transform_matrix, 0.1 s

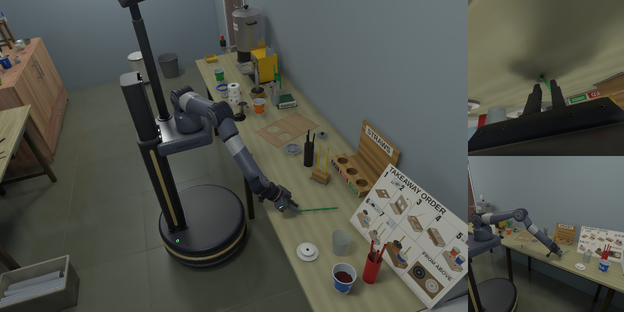R 402 -618 805, 65 -18 -73, 26 96 0, 19. Base. Camera -19 -1521 1938, 15 76 -63, 96 -27 -11
matrix: -0.708 0.265 0.654 0.402 0.196 0.964 -0.178 -0.618 -0.678 0.002 -0.735 0.805; gripper: 0.019
base: 0.000 0.000 0.000

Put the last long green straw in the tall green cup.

matrix: -0.708 0.266 0.654 0.403 0.196 0.964 -0.179 -0.618 -0.678 0.002 -0.735 0.797; gripper: 0.011
